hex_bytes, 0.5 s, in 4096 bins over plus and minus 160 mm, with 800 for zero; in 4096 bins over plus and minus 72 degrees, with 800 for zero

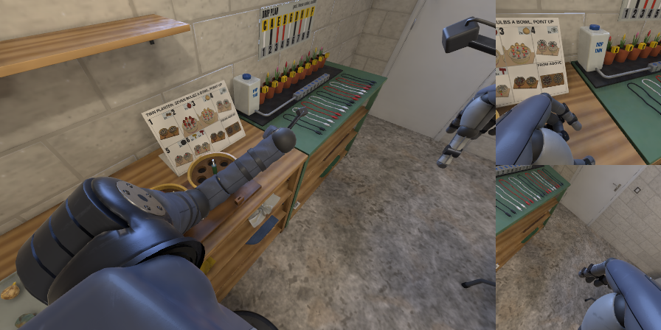R 363 236 269, 0 100 0, 68 0 73, 96, tips 15 -12 123, 21 106 124, 4 106 125, -13 107 122, -28 104 102. L 135 506 599, 49 77 41, 65 -1 -76, 24, tips 15 -20 124, 15 -74 125, 6 -44 74, -10 -40 66, -22 -39 59. Base. Head 43 47. Camera 698, 0 73 68, 100 0 0

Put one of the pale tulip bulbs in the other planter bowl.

80D7F98058008008000008008008008008008008008008008008008008008008007F07E77F8800800800C1080080080080080080080080080080080080080080080080280091C800800
